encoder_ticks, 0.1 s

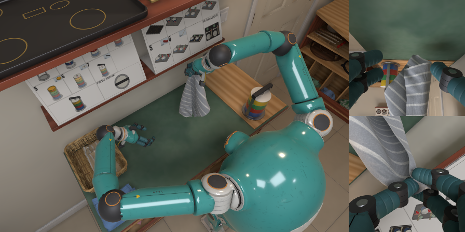R joints 128 41 -70 96 88 -97 29, 467 13 449, 57 -1 -82, 49 81 33, 0, tips 0 5 142, 12 14 143, -12 9 148. L joints 78 89 -75 94 -35 67 6, 448 284 215, 0 -71 -71, 100 -1 1, 53, tips 0 36 145, 12 -35 147, -12 -35 147. Torso joints 479. Base. Camera -76 447 1148, 48 -29 -83, -55 -83 -3
3501,2514,1254,3142,3055,947,2380,0,0,5,142,12,14,143,-12,9,148,2931,3065,1195,3114,1647,2812,2120,53,0,36,145,12,-35,147,-12,-35,147,479,0,0,2048

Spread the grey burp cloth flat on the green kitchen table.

3501,2514,1255,3143,3054,947,2381,0,0,27,126,12,0,137,-12,-20,132,2931,3065,1195,3114,1647,2812,2120,53,0,36,145,12,-35,147,-12,-35,146,479,0,0,2048
